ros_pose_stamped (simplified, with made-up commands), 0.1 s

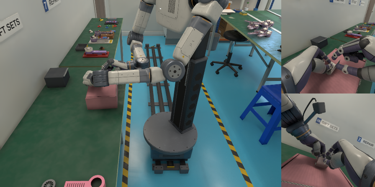R 502 -38 133, 80 -17 -58, 49 -39 78, 4, tips 15 33 124, 15 61 125, 7 43 74, -9 40 66, -21 39 59. L 537 -54 94, -37 -45 -81, -52 82 -22, 0, tips 15 -39 124, 16 -56 126, 6 -43 74, -10 -40 66, -21 -39 60. Camera 780 826 671, -41 -69 -60, -86 51 0
right_pose: {position: {x: 0.5017, y: -0.0376, z: 0.1331}, orientation: {x: 0.763, y: 0.458, z: 0.335, w: 0.311}}
right_gripper: {position: 0.0043}
right_thumb: {thumb_x: 0.0155, thumb_y: 0.0329, thumb_z: 0.1241}
right_index: {index_x: 0.0155, index_y: 0.0610, index_z: 0.1254}
right_middle: {middle_x: 0.0067, middle_y: 0.0434, middle_z: 0.0736}
right_ring: {ring_x: -0.0094, ring_y: 0.0400, ring_z: 0.0659}
right_little: {little_x: -0.0209, little_y: 0.0387, little_z: 0.0593}
left_pose: {position: {x: 0.5374, y: -0.0539, z: 0.0938}, orientation: {x: 0.235, y: -0.921, z: 0.182, w: 0.250}}
left_gripper: {position: 0.0000}
left_thumb: {thumb_x: 0.0153, thumb_y: -0.0388, thumb_z: 0.1240}
left_index: {index_x: 0.0163, index_y: -0.0565, index_z: 0.1257}
left_middle: {middle_x: 0.0064, middle_y: -0.0433, middle_z: 0.0744}
left_ring: {ring_x: -0.0098, ring_y: -0.0404, ring_z: 0.0659}
left_little: {little_x: -0.0212, little_y: -0.0390, little_z: 0.0597}

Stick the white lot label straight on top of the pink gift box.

right_pose: {position: {x: 0.5005, y: -0.0358, z: 0.1411}, orientation: {x: 0.763, y: 0.458, z: 0.334, w: 0.310}}
right_thumb: {thumb_x: 0.0160, thumb_y: 0.0337, thumb_z: 0.1239}
right_index: {index_x: 0.0155, index_y: 0.0605, index_z: 0.1254}
right_middle: {middle_x: 0.0067, middle_y: 0.0435, middle_z: 0.0738}
right_ring: {ring_x: -0.0094, ring_y: 0.0401, ring_z: 0.0660}
right_little: {little_x: -0.0207, little_y: 0.0387, little_z: 0.0592}
left_pose: {position: {x: 0.5377, y: -0.0515, z: 0.0869}, orientation: {x: 0.236, y: -0.922, z: 0.179, w: 0.250}}
left_gripper: {position: 0.0075}
left_thumb: {thumb_x: 0.0048, thumb_y: -0.0268, thumb_z: 0.1255}
left_index: {index_x: 0.0163, index_y: -0.0563, index_z: 0.1257}
left_middle: {middle_x: 0.0063, middle_y: -0.0432, middle_z: 0.0744}
left_ring: {ring_x: -0.0099, ring_y: -0.0404, ring_z: 0.0658}
left_little: {little_x: -0.0210, little_y: -0.0389, little_z: 0.0598}
